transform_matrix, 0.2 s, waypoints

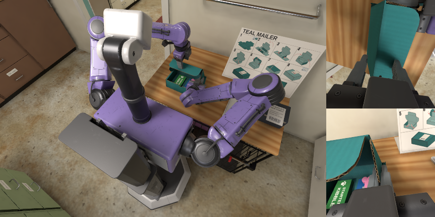R 504 -69 108, 96 3 -28, 4 -100 2, 6. L 492 48 208, 25 -1 -97, -97 4 -25, 56. Base. Camera -126 -226 798, 43 31 -85, 50 -86 -7
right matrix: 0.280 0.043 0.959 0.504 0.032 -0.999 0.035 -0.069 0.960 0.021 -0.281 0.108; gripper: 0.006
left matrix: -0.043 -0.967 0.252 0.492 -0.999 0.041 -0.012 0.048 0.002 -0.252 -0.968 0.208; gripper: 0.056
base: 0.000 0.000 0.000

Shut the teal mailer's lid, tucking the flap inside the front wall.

right matrix: 0.292 0.036 0.956 0.505 0.031 -0.999 0.028 -0.070 0.956 0.022 -0.292 0.107; gripper: 0.000
left matrix: -0.043 -0.982 0.183 0.502 -0.999 0.042 -0.005 0.049 -0.002 -0.183 -0.983 0.185
